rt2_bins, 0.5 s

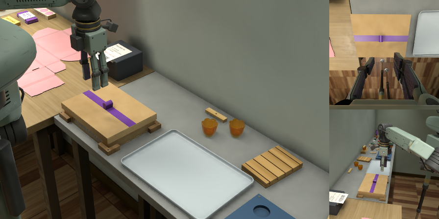R 543 -35 178, 0 0 -100, -33 -94 0, 50. Base. Camera -364 -751 877, 72 39 -58, 48 -88 0

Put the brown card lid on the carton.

1 128 128 128 128 128 128 149 128 128 128
